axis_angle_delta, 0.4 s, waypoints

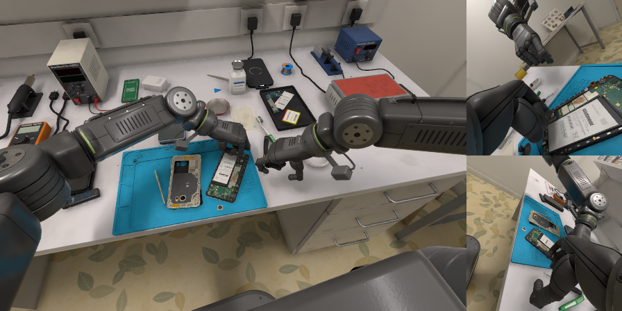R 357 -199 62, -5 4 -100, 55 84 0, 27, tips 13 12 91, 14 67 91, 6 37 62, -8 34 55, -18 33 50. L 464 -144 25, -11 -25 -96, 39 88 -27, 0, tips 17 -37 67, 15 -40 105, 5 -36 62, -8 -34 55, -18 -32 50. Base. Head -17 52. Camera 125 -25 493, 59 -18 -79, -29 -96 0

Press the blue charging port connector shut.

right position: 0.0 0.1 0.0; gripper: 2.7; thumb: 0.0 -0.1 0.0; index: 0.0 0.0 0.0; middle: 0.0 0.0 0.0; ring: 0.0 0.0 0.0; little: 0.0 0.0 0.0
left position: -1.4 0.8 -0.6; rotation: -0.32 -0.32 0.89 0.1; thumb: 0.0 0.0 0.0; index: 0.0 0.1 -0.1; middle: 0.0 0.0 0.0; ring: 0.0 0.0 0.0; little: -0.1 0.0 0.1
base: 0.0 0.0 0.0
head: -0.1 -0.1
